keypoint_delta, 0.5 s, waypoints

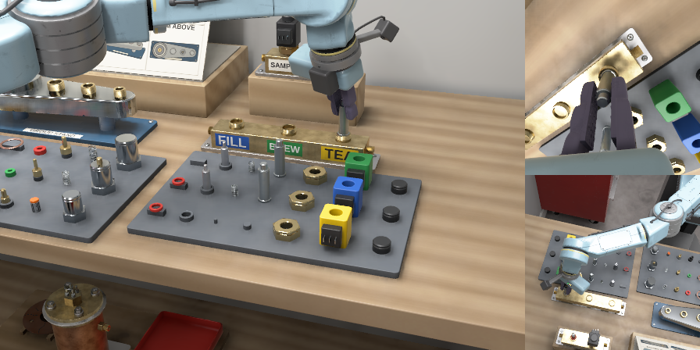R 113 408 924, 23 95 22, 71 -1 -70, 14. Camera 496, -1 49 87, 100 3 0

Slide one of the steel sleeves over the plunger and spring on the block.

R500501500489499510511499489
